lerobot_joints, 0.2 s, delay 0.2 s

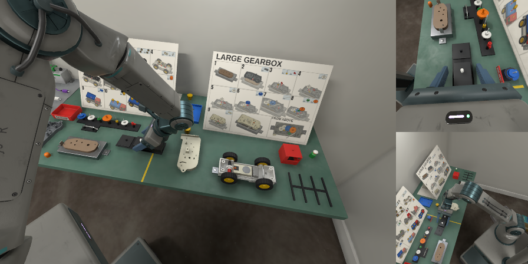R joints -41 50 -30 108 -107 -73 -158, 441 283 35, -36 60 -72, 85 52 0, 68. Torso joints 501. Camera 266 -129 550, 51 42 -75, 67 -74 5
{"j1.pos": -41.4, "j2.pos": 50.0, "j3.pos": -30.4, "j4.pos": 108.5, "j5.pos": -107.4, "j6.pos": -72.6, "j7.pos": -157.9, "grip.pos": 62, "t1.pos": 500.7}

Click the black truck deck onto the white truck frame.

{"j1.pos": -41.4, "j2.pos": 50.7, "j3.pos": -29.9, "j4.pos": 108.5, "j5.pos": -106.7, "j6.pos": -72.0, "j7.pos": -158.4, "grip.pos": 62, "t1.pos": 500.7}
